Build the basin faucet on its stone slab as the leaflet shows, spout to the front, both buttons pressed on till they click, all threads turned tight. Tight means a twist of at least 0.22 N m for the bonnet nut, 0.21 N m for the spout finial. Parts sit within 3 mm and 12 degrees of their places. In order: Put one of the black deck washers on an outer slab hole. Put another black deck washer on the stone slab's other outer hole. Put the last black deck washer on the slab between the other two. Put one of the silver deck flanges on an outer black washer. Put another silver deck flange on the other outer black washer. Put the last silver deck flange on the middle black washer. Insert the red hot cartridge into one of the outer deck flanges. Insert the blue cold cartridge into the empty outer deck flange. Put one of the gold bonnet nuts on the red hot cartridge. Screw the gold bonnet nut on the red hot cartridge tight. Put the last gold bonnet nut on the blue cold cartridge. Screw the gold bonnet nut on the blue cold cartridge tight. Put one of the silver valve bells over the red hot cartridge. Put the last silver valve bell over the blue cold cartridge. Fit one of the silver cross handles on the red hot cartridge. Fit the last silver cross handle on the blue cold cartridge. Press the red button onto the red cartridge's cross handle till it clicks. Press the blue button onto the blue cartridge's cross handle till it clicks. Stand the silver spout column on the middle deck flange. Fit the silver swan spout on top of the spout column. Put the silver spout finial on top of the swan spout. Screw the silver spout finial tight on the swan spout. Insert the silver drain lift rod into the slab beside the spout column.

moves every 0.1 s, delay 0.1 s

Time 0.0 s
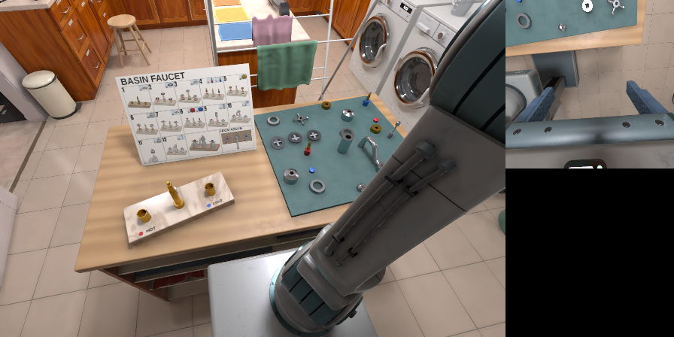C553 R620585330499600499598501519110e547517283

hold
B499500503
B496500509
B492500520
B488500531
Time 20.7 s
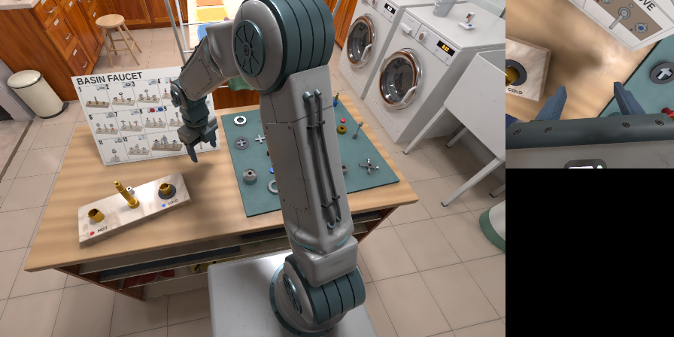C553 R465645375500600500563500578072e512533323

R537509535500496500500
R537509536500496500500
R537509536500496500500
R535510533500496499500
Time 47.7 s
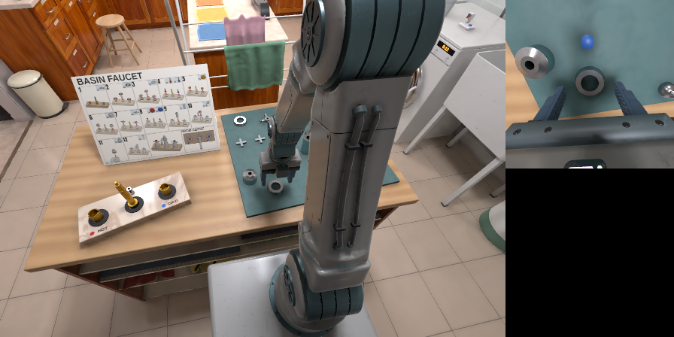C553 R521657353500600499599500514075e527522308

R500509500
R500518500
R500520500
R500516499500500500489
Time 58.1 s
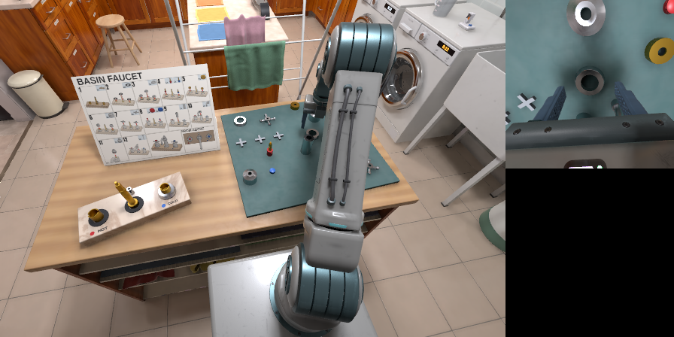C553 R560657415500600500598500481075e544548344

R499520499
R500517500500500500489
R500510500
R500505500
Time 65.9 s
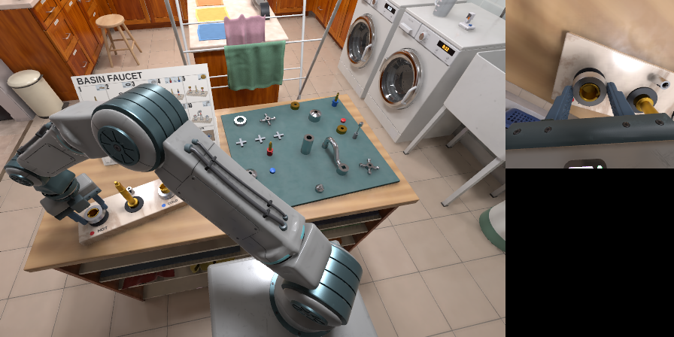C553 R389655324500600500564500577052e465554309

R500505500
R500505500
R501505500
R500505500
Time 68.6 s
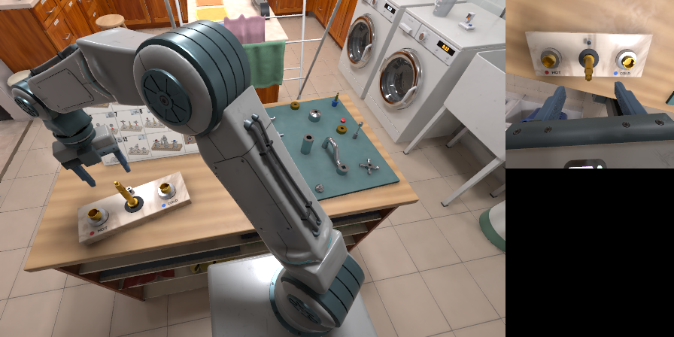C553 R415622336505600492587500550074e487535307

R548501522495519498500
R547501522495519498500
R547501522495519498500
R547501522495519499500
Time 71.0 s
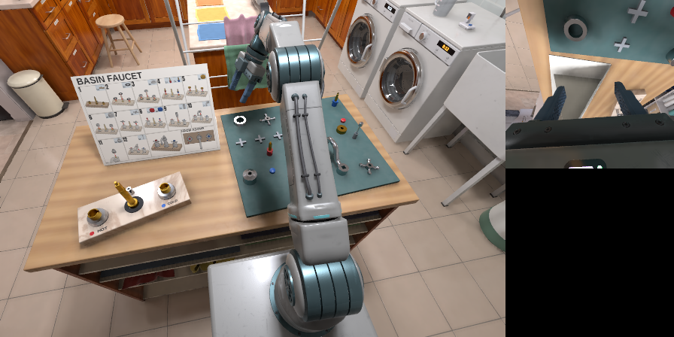C553 R487630428456586476547499412074e522562354

R499538511500503501500
R499538503
R499537501
R500533500
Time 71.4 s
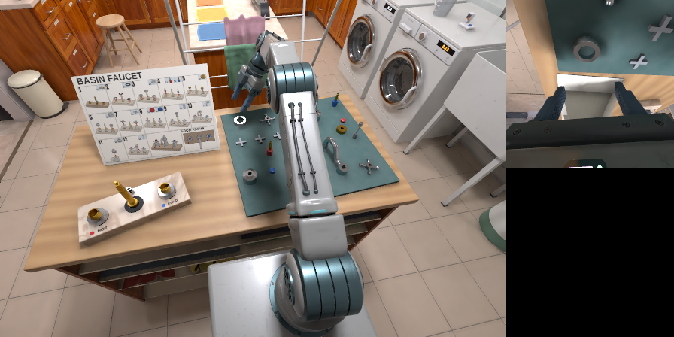C553 R487646432454586477543499410074e522574360

R500527499
R500515500
R500506500
hold
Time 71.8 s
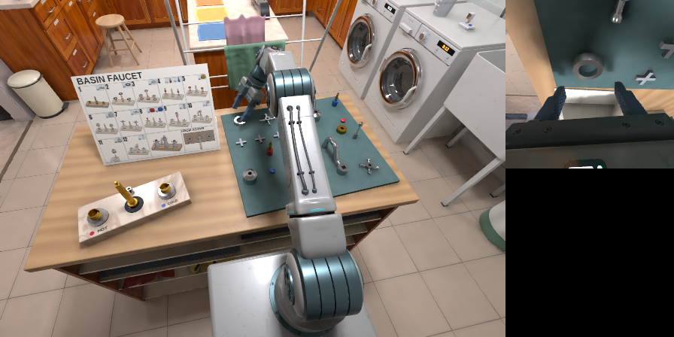C553 R487655432454586477543499410074e522578362

hold
R500508500
R500517500
R499521501500501500500
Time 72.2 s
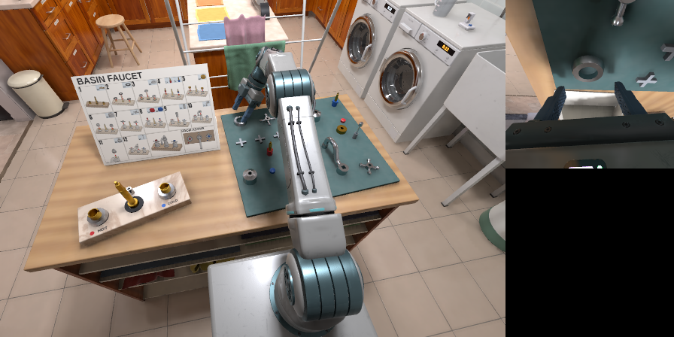C553 R487659432454586477543499410074e522580362

R500517500500501501489
R500511500
hold
R500501500
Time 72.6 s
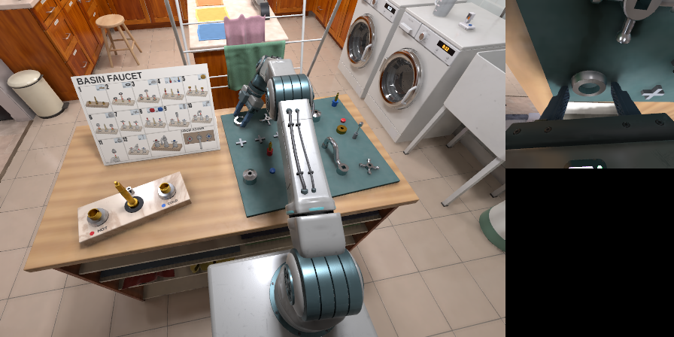C553 R487664432453585478542499409063e522582363

hold
R500500500500500500460
R500499500500500499460
R500500500500500499490
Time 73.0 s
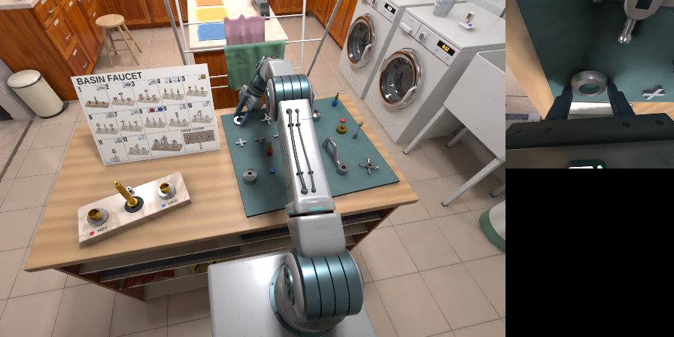C553 R487664432453585478542499409052e522582363

R500501500500500500490
R500501500500500500490
hold
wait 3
R500490500
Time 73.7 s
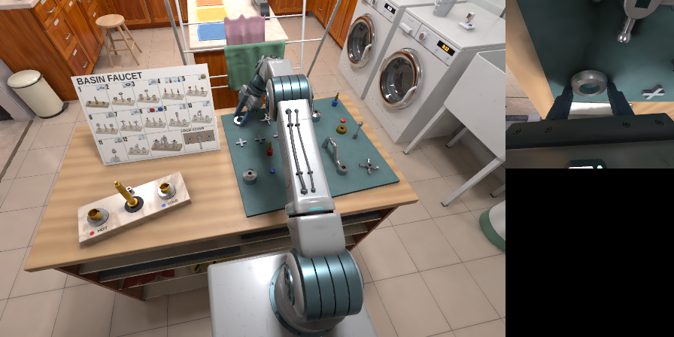C553 R487664432453586477542499409052e522583363

R501478500
R500461500
R500451499
R500444498500499500500
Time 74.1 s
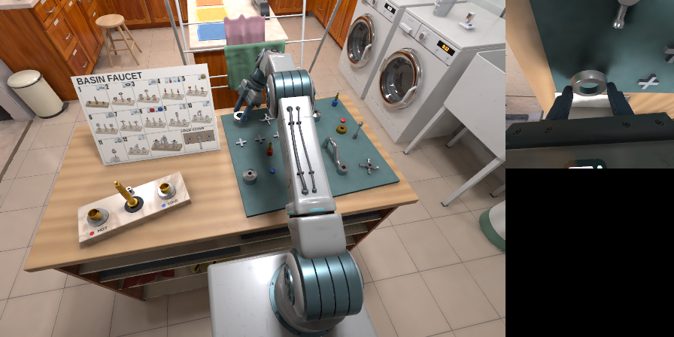C553 R487655432453586478542499409052e522578362

R500444494500498501500
R498450483500494501500
R497458469500490500500
R495471455500486500500
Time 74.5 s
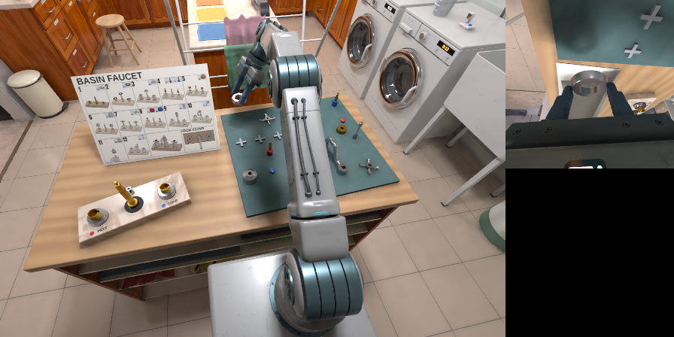C553 R487632429454585476545500411052e522566356

R494484446500483500500
R491492443499481500500
R487493444499480499500
R483493448500479499500
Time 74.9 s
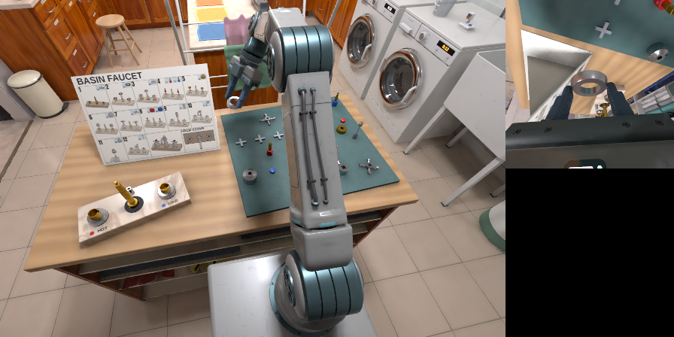C553 R484624408460585466565500424052e521548344

R480494451500480500500
R476494454499480500500
R473494456499480500500
R470494459500480500500
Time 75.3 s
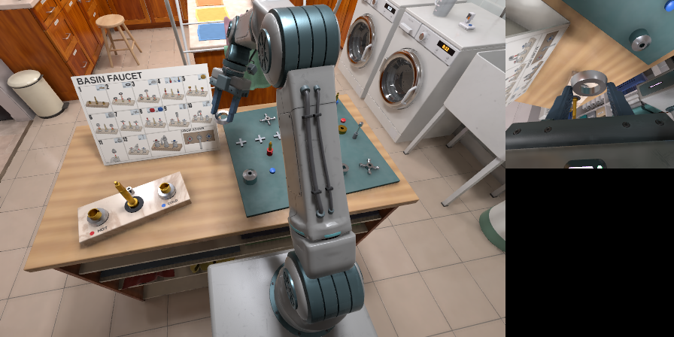C553 R476621387472586456584500446052e517539334

R468494462500480500500
R465493465500480500500
R462493467500480500500
R461493468500481500500
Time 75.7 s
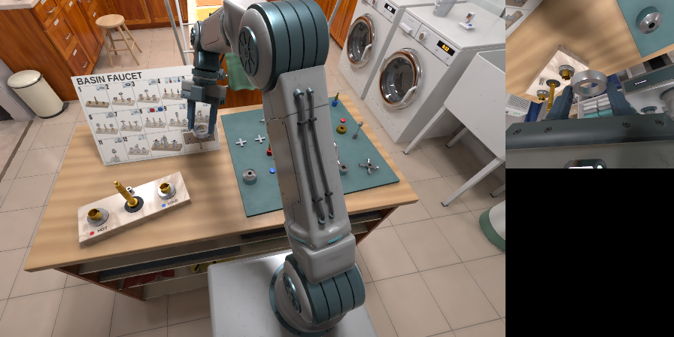C553 R462618370486586450596500473052e510536327

R460493469500481500500
R459493471500481500500
R459494471499481500500
R460494470499481500500
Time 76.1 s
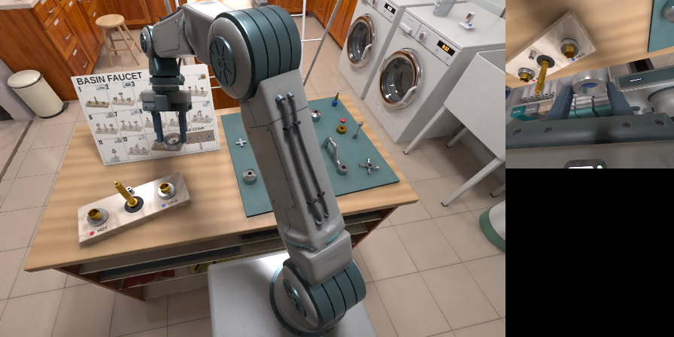C553 R446615357501586449600500501052e501537325

R460493471500480500500
R459493471500480500500
R459495471500481500500
R461499472500482500500
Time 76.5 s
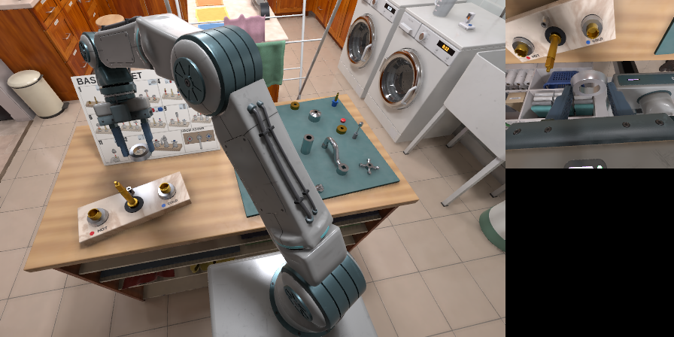C553 R428612344516585451595500530052e488543323

R465505474500483501500
R475518482500488501500
R486527491500493500500
R495528497
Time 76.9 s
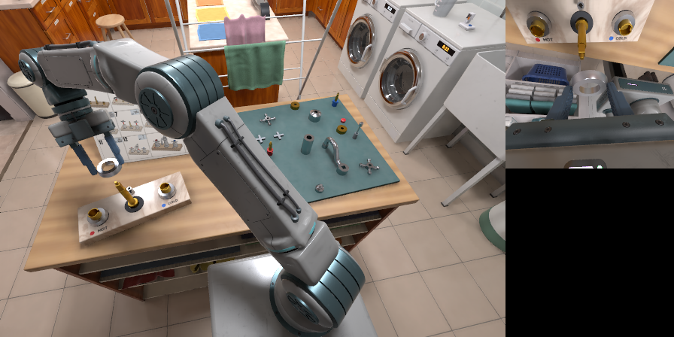C553 R414615334527586456585500552052e476551321

R499523499
R500513500
R501504500
hold
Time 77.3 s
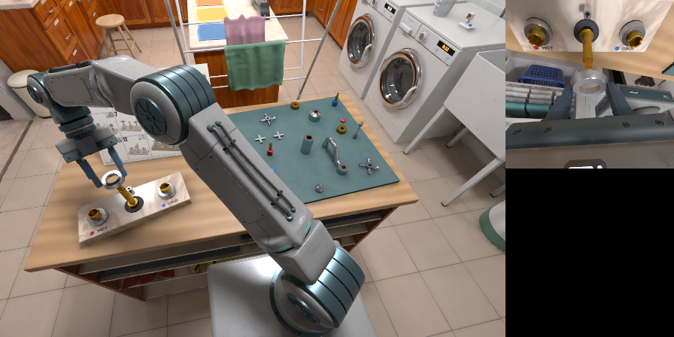C553 R412625333529585456584500554052e473554322

hold
hold
hold
R500510500499499499500
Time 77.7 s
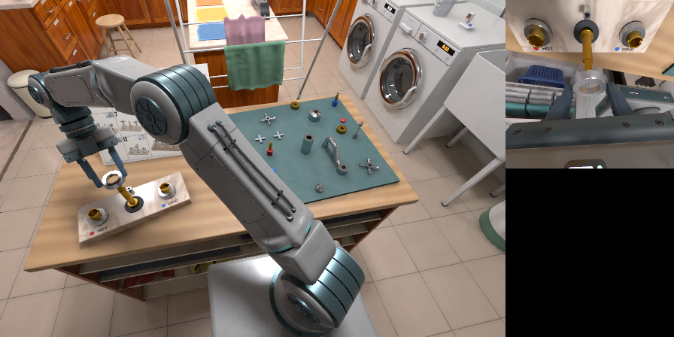C553 R413625333528585456584500554052e473554322

R499521500499499498500
R499527501
R500528500500500499500
R501528500
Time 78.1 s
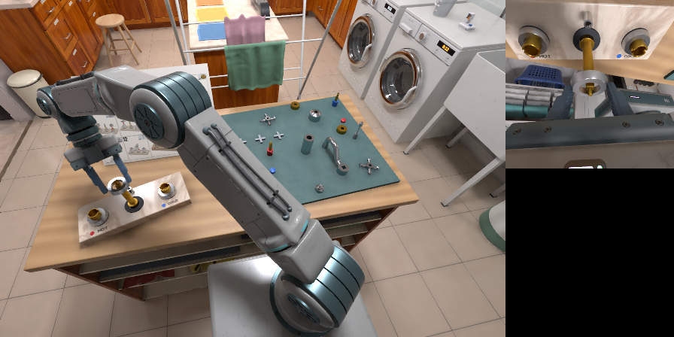C553 R412633333530584456584499555052e471558323

R500529500
R500528501
R501528500
R500523500
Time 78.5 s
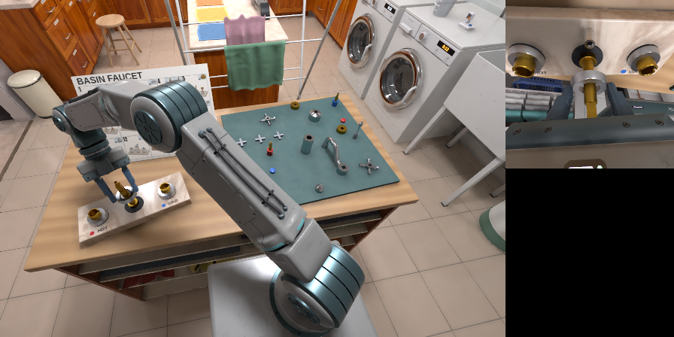C553 R412646333531584456584498555052e469562325

R500517500
R500509500
hold
hold
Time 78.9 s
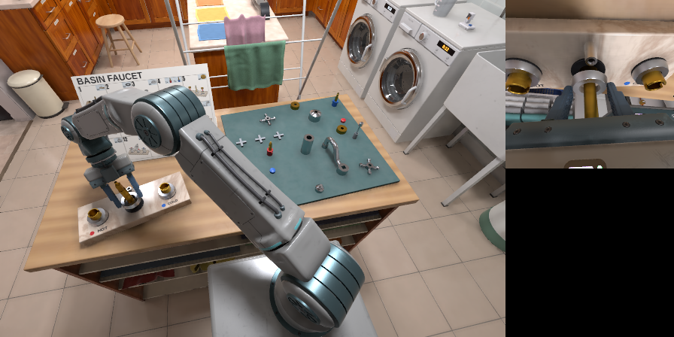C553 R412652333531584456584498555052e467566326

hold
R500501500
R500503500500499499500
R500505500
R500505500
R501505500
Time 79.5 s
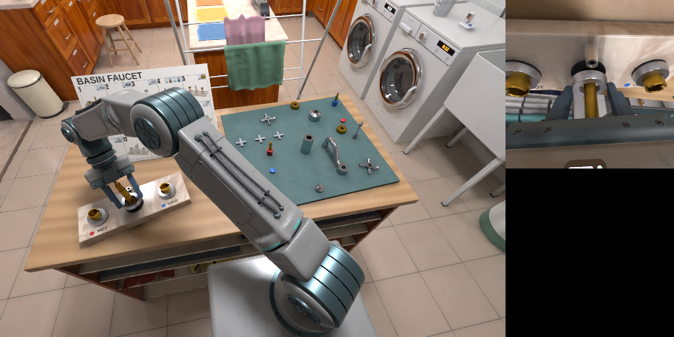C553 R412654333532584456583497556052e467567326

R501505500
R500506500
R500505500
R500504500
